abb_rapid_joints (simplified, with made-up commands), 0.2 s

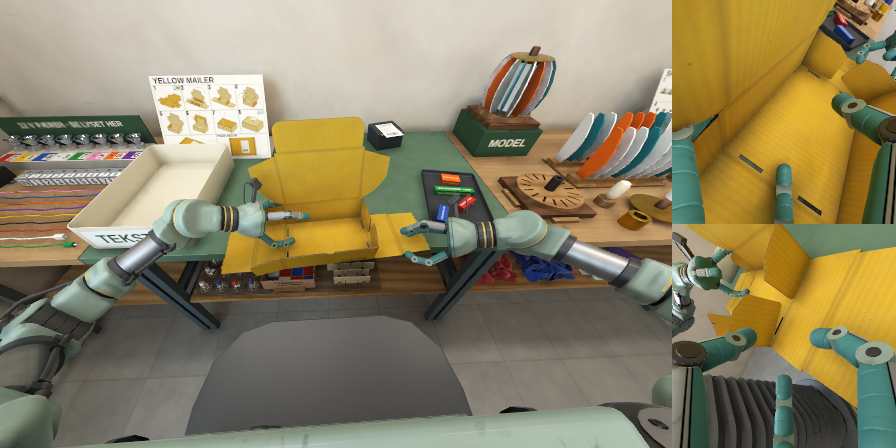R joints 43 72 -61 109 -56 42 -93, 455 -217 869, 29 86 -41, -1 -42 -91, 57, tips 0 -37 146, 31 18 147, -31 18 146. L joints 44 46 -48 109 -108 52 -78, 529 87 881, 35 -81 -46, -42 -58 70, 99, tips 0 58 147, 51 -29 147, -49 -29 146. Torso joints 295. Base. Camera 102 -6 1329, 67 -4 -74, -6 -100 0
T_ROB_R: MoveAbsJ [42.9,71.6,-60.7,109.2,-55.7,42.3,-92.8], v10, fine, tool0;
T_ROB_R: g_MoveTo 57.2;
T_ROB_R: Set_thumb [0.0,-37.4,146.3];
T_ROB_R: Set_index [31.4,18.1,146.5];
T_ROB_R: Set_middle [-31.2,18.1,146.2];
T_ROB_L: MoveAbsJ [43.7,46.2,-47.9,109.2,-107.8,52.3,-77.7], v10, fine, tool0;
T_ROB_L: g_MoveTo 99.5;
T_ROB_L: Set_thumb [0.0,57.7,146.6];
T_ROB_L: Set_index [50.7,-29.4,146.6];
T_ROB_L: Set_middle [-49.2,-28.5,146.3];
Set_torso [294.9];
Set_base [0.0,0.0,0.0];

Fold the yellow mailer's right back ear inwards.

T_ROB_R: MoveAbsJ [25.0,77.0,-55.5,113.3,-33.2,37.2,-100.5], v400, fine, tool0;
T_ROB_R: g_MoveTo 59.3;
T_ROB_R: Set_thumb [0.0,-38.0,146.4];
T_ROB_R: Set_index [32.9,18.9,146.4];
T_ROB_R: Set_middle [-32.6,18.9,146.2];
T_ROB_L: MoveAbsJ [43.0,46.3,-48.5,108.9,-108.3,52.0,-79.1], v50, fine, tool0;
T_ROB_L: g_MoveTo 121.9;
T_ROB_L: Set_index [48.5,-24.3,147.2];
T_ROB_L: Set_middle [-79.8,-58.4,133.3];
Set_base [0.0,0.1,0.0];
